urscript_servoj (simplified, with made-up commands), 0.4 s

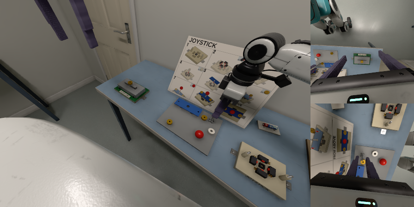R joints 93 21 -89 83 93 -93 -16, 502 -76 78, 0 0 -100, -98 20 0, 28. L joints 2 135 13 92 136 -99 11, 355 415 330, 0 0 -100, 0 100 0, 128. Torso joints 329. Base. Camera 140 35 445, 59 30 -75, 45 -89 0
right: servoj([1.6285, 0.3597, -1.5496, 1.4455, 1.6226, -1.6221, -0.2778])
right: rq_move(199)
left: servoj([0.0265, 2.3559, 0.2289, 1.6076, 2.3791, -1.7316, 0.1919])
left: rq_move(0)
set_torso([0.329])
set_base([0.000, 0.000, 0.0000])

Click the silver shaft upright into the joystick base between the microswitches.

right: servoj([1.6030, 0.3628, -1.5860, 1.4513, 1.6039, -1.5738, -0.2774])
left: servoj([0.0259, 2.3584, 0.2307, 1.6016, 2.3810, -1.7358, 0.1896])
set_torso([0.327])
